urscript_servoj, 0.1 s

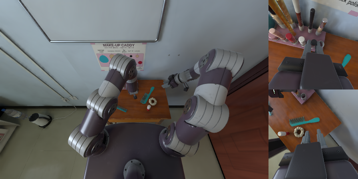R joints 24 22 31 97 -126 -41 51, 461 -239 919, 26 46 -85, 86 -50 -1, 27. L joints -31 56 -3 118 42 -39 -7, 523 23 843, 71 7 -70, 10 -99 1, 18. Torso joints 686. Base. Head 0 57. Camera 12 -2 1548, 54 0 -84, 0 -100 0
servoj([0.4203, 0.3858, 0.5327, 1.6900, -2.2047, -0.7169, 0.8969]) # right
rq_move(182) # right
servoj([-0.5367, 0.9812, -0.0445, 2.0623, 0.7314, -0.6839, -0.1234]) # left
rq_move(206) # left
set_torso([0.686])
set_base([0.000, 0.000, 0.0000])
set_head([0.0009, 0.9985])

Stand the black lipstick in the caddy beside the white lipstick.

servoj([-0.5361, 0.9980, -0.0378, 2.0499, 0.7214, -0.6928, -0.1113]) # left
rq_move(255) # left
set_head([0.0026, 0.9973])
